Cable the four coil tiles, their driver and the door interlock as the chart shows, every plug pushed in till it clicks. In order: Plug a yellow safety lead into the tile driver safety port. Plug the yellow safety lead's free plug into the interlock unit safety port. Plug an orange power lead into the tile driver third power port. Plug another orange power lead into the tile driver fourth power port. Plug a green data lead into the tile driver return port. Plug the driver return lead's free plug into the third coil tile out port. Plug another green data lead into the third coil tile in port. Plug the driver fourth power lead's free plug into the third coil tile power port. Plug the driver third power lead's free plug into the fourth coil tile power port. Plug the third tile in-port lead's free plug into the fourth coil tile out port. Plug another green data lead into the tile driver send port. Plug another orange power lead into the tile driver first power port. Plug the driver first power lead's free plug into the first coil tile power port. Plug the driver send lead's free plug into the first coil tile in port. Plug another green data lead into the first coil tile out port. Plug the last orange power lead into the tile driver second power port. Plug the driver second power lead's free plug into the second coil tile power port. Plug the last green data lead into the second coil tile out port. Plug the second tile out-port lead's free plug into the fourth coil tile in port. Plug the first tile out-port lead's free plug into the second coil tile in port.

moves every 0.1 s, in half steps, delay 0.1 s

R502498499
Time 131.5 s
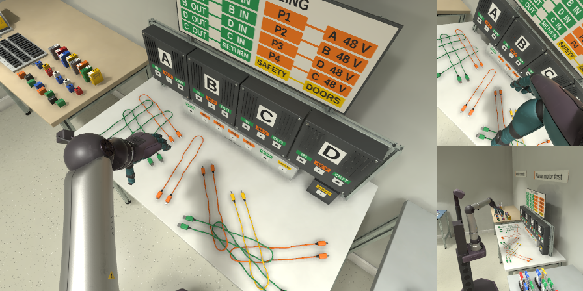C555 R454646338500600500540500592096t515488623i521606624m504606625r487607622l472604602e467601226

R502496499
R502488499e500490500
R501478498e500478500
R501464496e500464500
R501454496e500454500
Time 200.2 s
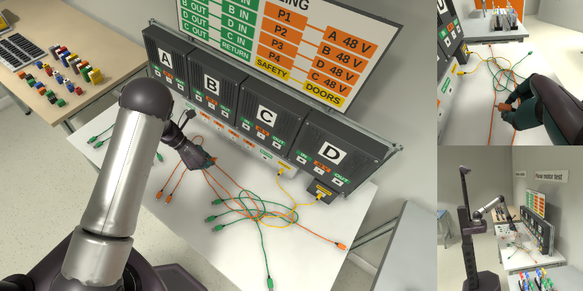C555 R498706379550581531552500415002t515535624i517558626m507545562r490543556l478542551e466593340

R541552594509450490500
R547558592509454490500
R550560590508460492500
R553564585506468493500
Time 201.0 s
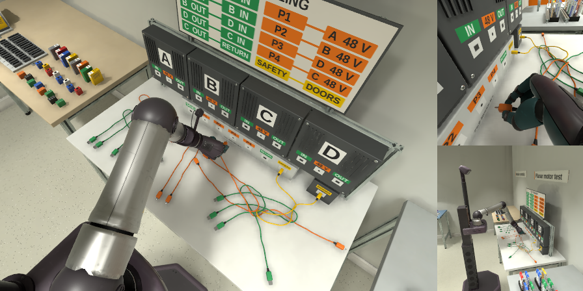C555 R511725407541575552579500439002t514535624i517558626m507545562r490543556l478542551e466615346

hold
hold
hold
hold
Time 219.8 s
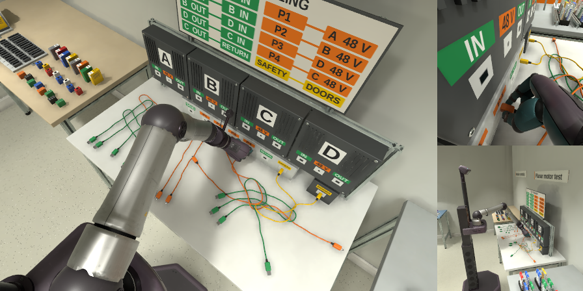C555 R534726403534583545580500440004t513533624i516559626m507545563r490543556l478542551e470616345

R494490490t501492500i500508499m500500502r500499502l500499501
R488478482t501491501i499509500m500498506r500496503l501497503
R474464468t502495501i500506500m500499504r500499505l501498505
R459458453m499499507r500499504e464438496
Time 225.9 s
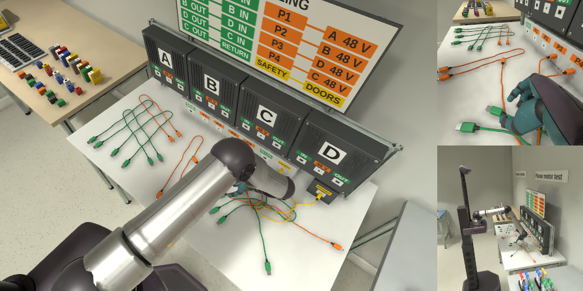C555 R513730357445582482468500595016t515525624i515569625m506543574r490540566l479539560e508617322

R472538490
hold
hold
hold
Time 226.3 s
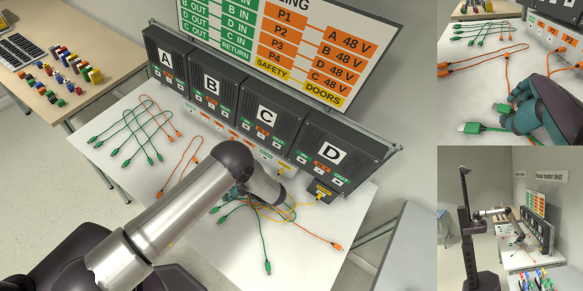C555 R510735356445582483470500595016t515525624i516568625m506543574r490540566l479539560e508619323

Rt500505500i500497500
hold
Rt500505500
Rt500505500i500497500
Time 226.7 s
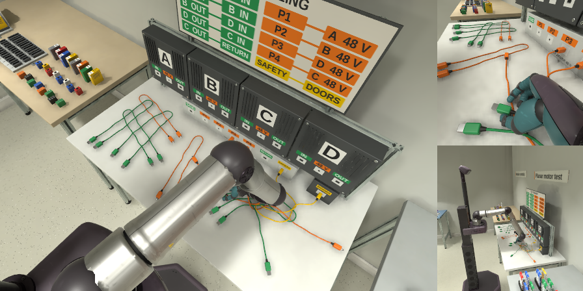C555 R510735356445582483470499595011t515529624i516567625m506543574r490540566l479539560e508619323

Ri500497500
Rt500505500i500496500
Rt499505500i499501500
Rt500505499i500496499l500500499
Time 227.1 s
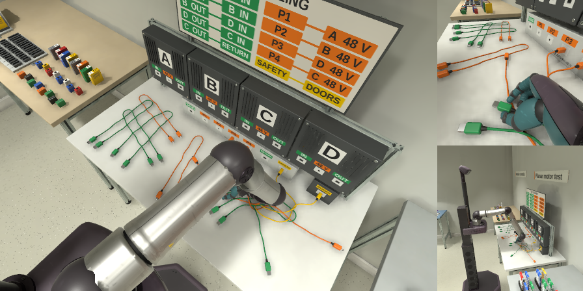C555 R510735356445582483470499595006t515534625i516566625m506543574r490540566l479539560e508619323

Rt501511496i501488497m500500497r500500498l500500498
Rt502517493i503481494r500500497l501500497
Rt502517493i503480494m500500497r500500497
Rm500500497r500500497l501501497
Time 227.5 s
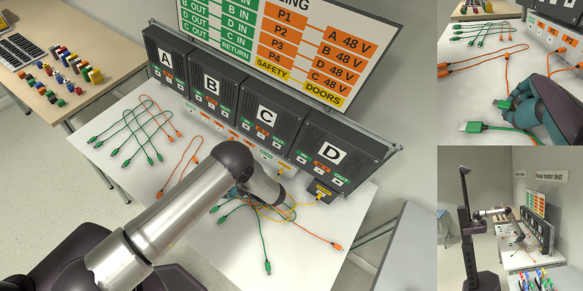C555 R509736356445582483470500595001t516538623i516564625m506544571r490540564l479539558e508620323

Rm500500497r500500497
Rm500500497r500500497l500500498
Rm500500497r500500497l500500498
hold
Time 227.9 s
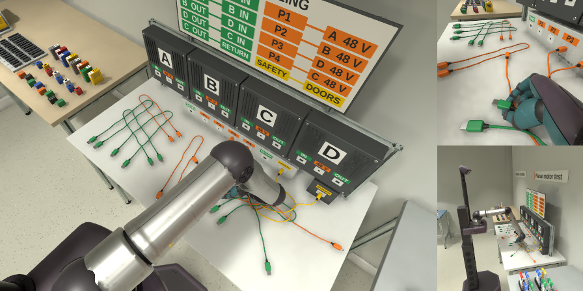C555 R509736356445582483470500595001t516538623i516564625m506544567r490540560l479539554e508620323

Rm500500497r500501497l500501498
R499498496t501519492i502479492m500500497l500501498
R499480496t502521491i503477491
R499460498500502500500i504476491m500501498r499501499l500501499
R502440501500508500500l500501499
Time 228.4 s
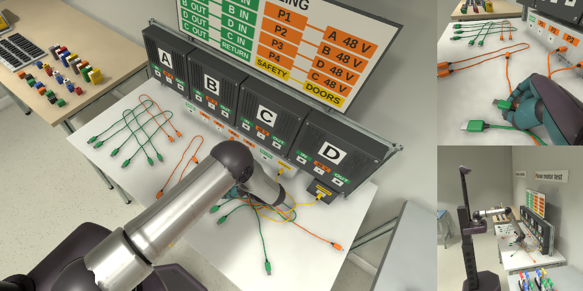C555 R509735355445582482470500595001t516538623i515564625m506544564r490541557l479541552e508618323

R506434502502518501500r500501499e498436485
R512442503502530501500i501477491r500501499e504438476
R517456505502540501500e510448472
R519470507500548500500e510454472
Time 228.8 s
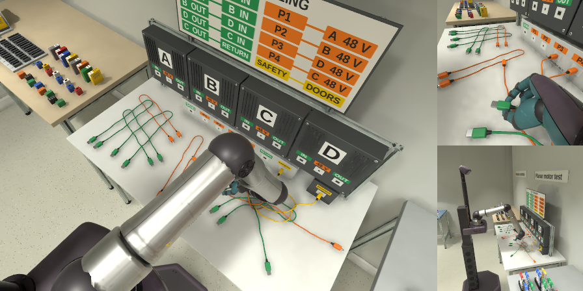C555 R510725356444582489480500598001t515538623i517564625m506545563r490542556l478542551e508608320

R521484508500552500500t505522490r500501499
R519490507500554500500
R519494507502554501500
R519494505502552501500
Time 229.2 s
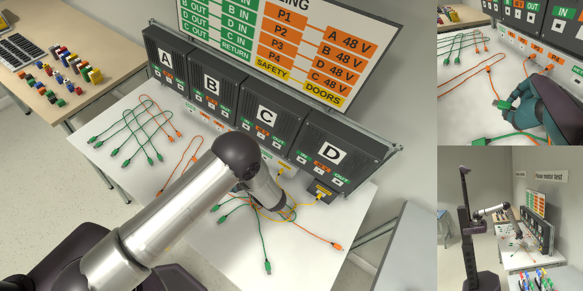C555 R513723359443582505508499600001t516538623i515563625m506545563r490543556l478542551e509602316

R519494505502552501500
R519494507502552499500
R517496507501552498500t501522490
R517496507501552498500
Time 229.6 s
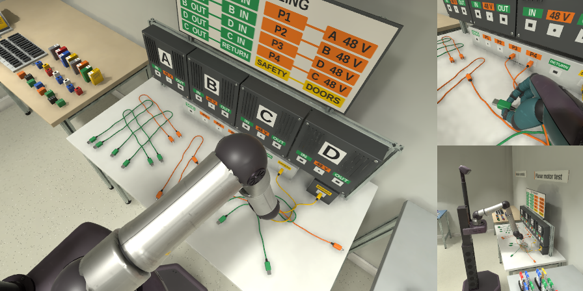C555 R517722361446581522536498593001t517538623i515564625m506545563r490543556l478542551e511599312

R517494507500552500500
R517494507500554500500
R516494509500554500500
R516496509501554498500
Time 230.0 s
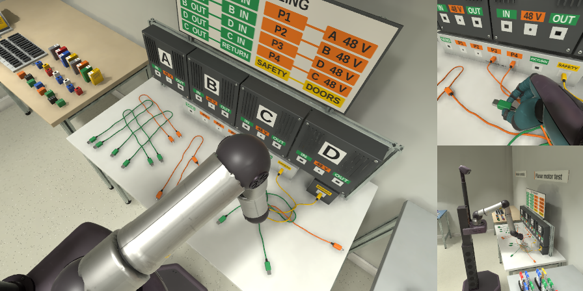C555 R520721363455581537561498579001t516538623i515564625m506545563r490543556l478542551e511596310

R514496508501552498500
R514496508501552498500
R514496508501552498500
R516494509501554498500
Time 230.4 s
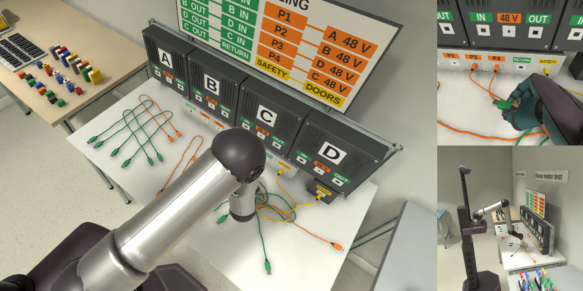C555 R523721365468582548581498559001t516538623i515564625m506545563r490543556l478542551e507594314

R516494511501554498500
R516494511501554498500
R514496510501552498500
R514496510501552498500
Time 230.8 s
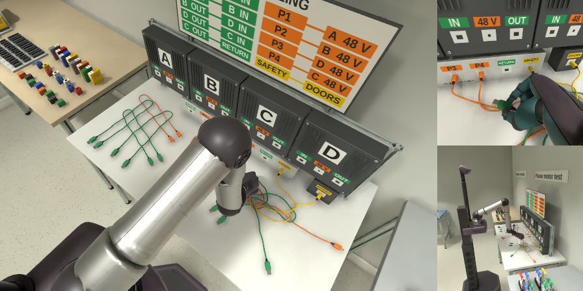C555 R526720367483582555594497533001t516538623i515564625m506545563r490543556l478542551e500594321

R513494512501552498500e435500555
R515494512501554498500
R515494512501554498500
R515494512501554498500
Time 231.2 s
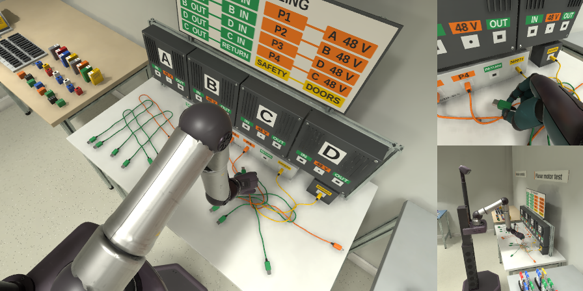C555 R529719369500581558600496505001t516538623i515564625m506545563r490543556l478542551e490594329

R515496512501554498500
R515494514501554498500
R515496514499554498500
R514496516498552499500
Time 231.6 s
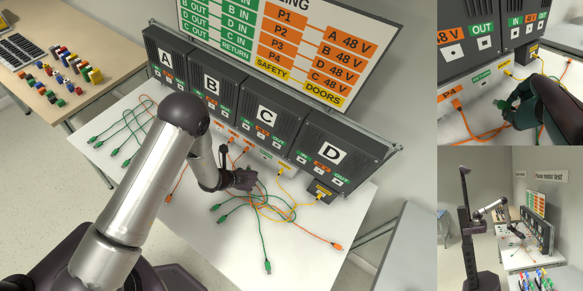C555 R533719372518581556597495476001t516538623i515564625m506545563r490543556l478542551e480595335

R516498519500552500500
R521504522500548500500
R524512527500542500500
R530524533500534500500
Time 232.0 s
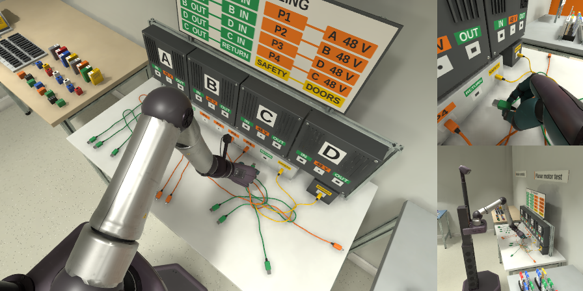C555 R536719375533581549587494451001t516538623i515564625m506545563r490543556l478542551e475598339

R535534539500526500500
R537538539500516500500
R534536536
R522526525
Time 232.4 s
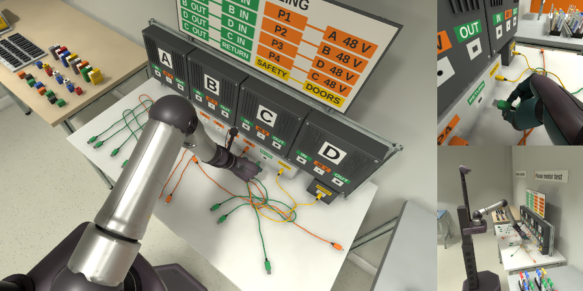C555 R542724381539581544580494440001t516538623i515564625m506545563r490543556l478542551e479607341

hold
hold
hold
hold
